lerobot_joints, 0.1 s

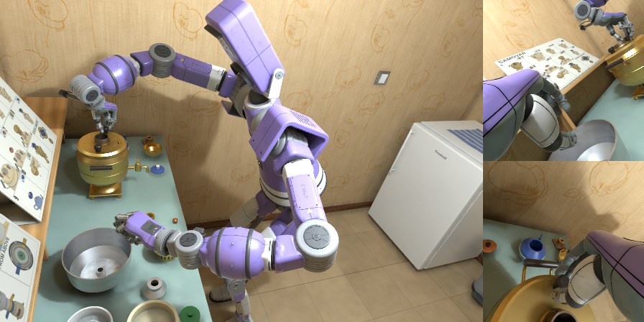R joints 132 25 -117 65 97 -112 156, 561 -258 245, 0 0 -100, -54 -84 0, 18, tips 15 30 124, 24 61 125, 6 64 125, -10 43 56. L joints 48 78 -41 110 165 -16 -96, 509 233 201, 46 -45 -77, -54 54 -64, 34, tips 15 -23 124, 24 -71 125, 6 -71 125, -10 -40 66. Torso joints 419. Base. Camera 527 893 909, -35 -75 -56, -93 32 16
{"right_j1.pos": 131.7, "right_j2.pos": 24.7, "right_j3.pos": -117.3, "right_j4.pos": 64.8, "right_j5.pos": 96.8, "right_j6.pos": -111.6, "right_j7.pos": 156.0, "right_grip.pos": 18, "right_thumb_x.pos": 14.9, "right_thumb_y.pos": 30.0, "right_thumb_z.pos": 124.3, "right_index_x.pos": 23.7, "right_index_y.pos": 61.2, "right_index_z.pos": 125.3, "right_middle_x.pos": 6.3, "right_middle_y.pos": 64.3, "right_middle_z.pos": 125.4, "right_ring_x.pos": -9.9, "right_ring_y.pos": 42.7, "right_ring_z.pos": 55.7, "left_j1.pos": 47.6, "left_j2.pos": 78.3, "left_j3.pos": -40.5, "left_j4.pos": 110.0, "left_j5.pos": 164.5, "left_j6.pos": -16.2, "left_j7.pos": -96.0, "left_grip.pos": 35, "left_thumb_x.pos": 15.1, "left_thumb_y.pos": -22.6, "left_thumb_z.pos": 124.0, "left_index_x.pos": 24.1, "left_index_y.pos": -71.1, "left_index_z.pos": 125.3, "left_middle_x.pos": 6.1, "left_middle_y.pos": -71.3, "left_middle_z.pos": 124.9, "left_ring_x.pos": -10.0, "left_ring_y.pos": -40.3, "left_ring_z.pos": 66.0, "t1.pos": 419.0, "forward.pos": 0.0, "left.pos": 0.0, "turn_left.pos": 0.0}

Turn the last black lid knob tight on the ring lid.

{"right_j1.pos": 131.8, "right_j2.pos": 24.8, "right_j3.pos": -117.4, "right_j4.pos": 65.4, "right_j5.pos": 96.4, "right_j6.pos": -111.3, "right_j7.pos": 155.4, "right_grip.pos": 20, "right_thumb_x.pos": 15.0, "right_thumb_y.pos": 29.4, "right_thumb_z.pos": 124.1, "right_index_x.pos": 23.6, "right_index_y.pos": 61.9, "right_index_z.pos": 125.0, "right_middle_x.pos": 6.6, "right_middle_y.pos": 65.0, "right_middle_z.pos": 125.1, "right_ring_x.pos": -9.9, "right_ring_y.pos": 42.3, "right_ring_z.pos": 55.7, "left_j1.pos": 47.6, "left_j2.pos": 78.3, "left_j3.pos": -40.5, "left_j4.pos": 110.0, "left_j5.pos": 164.5, "left_j6.pos": -16.2, "left_j7.pos": -96.0, "left_grip.pos": 35, "left_thumb_x.pos": 14.9, "left_thumb_y.pos": -22.6, "left_thumb_z.pos": 124.0, "left_index_x.pos": 24.1, "left_index_y.pos": -71.0, "left_index_z.pos": 125.3, "left_middle_x.pos": 6.6, "left_middle_y.pos": -72.2, "left_middle_z.pos": 124.6, "left_ring_x.pos": -10.0, "left_ring_y.pos": -40.3, "left_ring_z.pos": 66.1, "t1.pos": 419.0, "forward.pos": -0.1, "left.pos": 0.0, "turn_left.pos": 0.0}
